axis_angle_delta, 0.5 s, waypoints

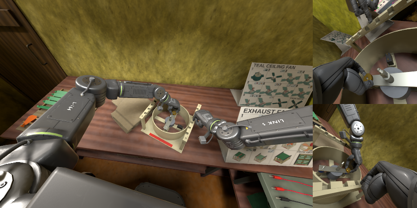R 465 -93 947, 30 18 -94, 82 45 35, 0, tips 18 37 68, 14 43 105, 5 37 63, -9 34 55, -19 32 50. L 558 15 861, 2 -4 -100, -31 95 -5, 8, tips 19 -27 103, 12 -57 104, 6 -38 53, -9 -35 47, -18 -35 43. Base. Head 14 49. Camera 126 19 1416, 64 16 -75, 24 -97 0

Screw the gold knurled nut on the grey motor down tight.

right position: 0.2 0.0 -0.9; rotation: -0.57 0.82 -0.04 0.7; thumb: 0.0 0.0 0.1; index: -0.1 0.7 0.1; middle: 0.0 0.0 0.0; ring: 0.0 0.0 0.1; little: 0.0 0.0 0.1
left position: 0.1 -0.1 -0.1; rotation: -0.04 0.23 -0.97 0.4; gripper: 1.0; thumb: 0.0 0.1 0.0; index: 0.0 -0.1 0.0; middle: 0.0 0.0 0.0; ring: 0.0 0.0 0.0; little: 0.0 0.0 0.0
base: 0.0 0.0 0.0
